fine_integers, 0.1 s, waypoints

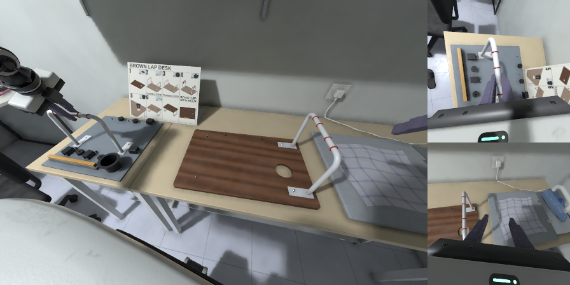R 536 -303 295, 68 -6 -73, -10 -100 0, 60. L 372 707 191, 33 37 -87, 89 17 41, 14. Base. Head 22 45. Camera 146 31 501, 66 27 -70, 38 -93 0
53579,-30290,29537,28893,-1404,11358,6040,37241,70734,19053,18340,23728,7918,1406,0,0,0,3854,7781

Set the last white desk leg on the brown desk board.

53570,-30258,29520,28945,-1358,11383,6040,37257,70735,23688,18482,23630,8024,0,-6,-4,-2,3705,7794
